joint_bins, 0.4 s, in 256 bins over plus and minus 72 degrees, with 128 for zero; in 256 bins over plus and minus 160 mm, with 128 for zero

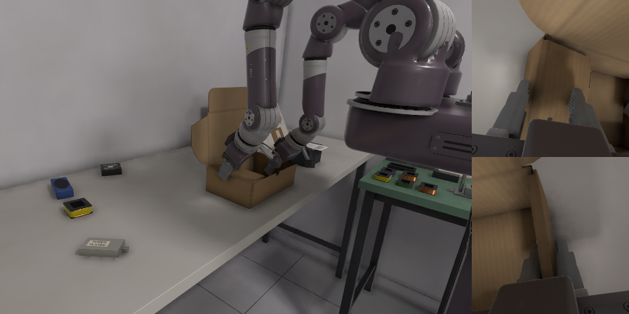R joints -10 44 55 87 9 -39 2, 450 -142 30, 55 0 -83, 0 -100 -1, 18. L joints -10 46 35 108 -13 -47 26, 450 87 87, 56 -26 -79, -2 -95 30, 49. Torso joints 811. Base. Camera -43 719 379, 57 -76 -30, -78 -62 7

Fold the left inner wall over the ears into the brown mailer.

128 128 128 128 128 128 128 50 112 129 126 125 169 137 98 133 128 128 128 128
